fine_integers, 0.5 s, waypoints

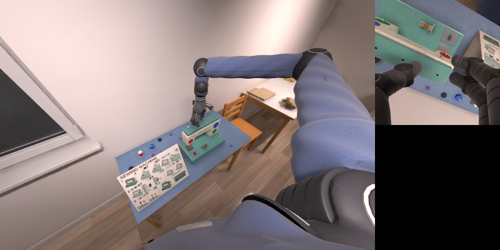R 698 -323 1149, 0 -1 -100, -61 79 -1, 43, tips 0 -35 176, 15 31 178, -15 31 178. Base. Head -20 45. Camera 134 -36 1744, 66 -24 -71, -34 -94 0
69843,-32322,114856,10157,-29722,244,4329,0,-3524,17638,1517,3053,17775,-1517,3056,17779,0,0,0,-3494,7843

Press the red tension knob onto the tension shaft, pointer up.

83726,-35621,113600,10451,-29747,428,4283,0,-3322,17633,1517,3214,17769,-1517,3216,17773,-1,4,-1,-3488,7843
